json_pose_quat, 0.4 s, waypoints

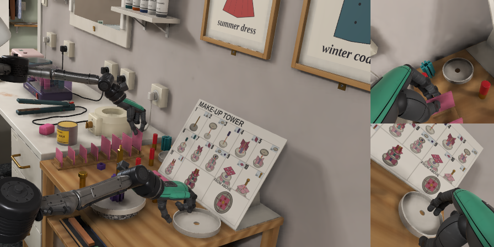R 646 -255 795, 34 7 -94, 92 20 35, 48, tips 16 15 124, 24 78 125, 7 78 125, -10 41 66, -21 39 60. L 689 283 833, 8 -34 -94, -97 -23 0, 0, tips 15 -38 124, 24 -52 125, 7 -53 125, -9 -40 59, -21 -40 53. Base. Camera 171 -1254 1432, 40 86 -32, 92 -38 11
{"right": {"position": [0.646, -0.255, 0.795], "rotation": [0.110, 0.618, 0.767, 0.137], "gripper": 0.048, "thumb": [0.016, 0.015, 0.124], "index": [0.024, 0.078, 0.125], "middle": [0.007, 0.078, 0.125], "ring": [-0.010, 0.041, 0.066], "little": [-0.021, 0.039, 0.060]}, "left": {"position": [0.689, 0.283, 0.833], "rotation": [0.109, 0.773, -0.610, 0.137], "gripper": 0.000, "thumb": [0.015, -0.038, 0.124], "index": [0.024, -0.052, 0.125], "middle": [0.007, -0.053, 0.125], "ring": [-0.009, -0.040, 0.059], "little": [-0.021, -0.040, 0.053]}, "base": [0.000, 0.000, 0.000]}

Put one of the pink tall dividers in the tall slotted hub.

{"right": {"position": [0.646, -0.254, 0.796], "rotation": [0.112, 0.617, 0.766, 0.138], "index": [0.024, 0.079, 0.125], "ring": [-0.010, 0.041, 0.065], "little": [-0.022, 0.039, 0.059]}, "left": {"position": [0.682, 0.220, 0.888], "rotation": [0.105, 0.768, -0.616, 0.140], "thumb": [0.016, -0.053, 0.118], "index": [0.022, -0.045, 0.123], "middle": [0.006, -0.045, 0.121], "ring": [-0.010, -0.041, 0.057], "little": [-0.021, -0.041, 0.051]}}
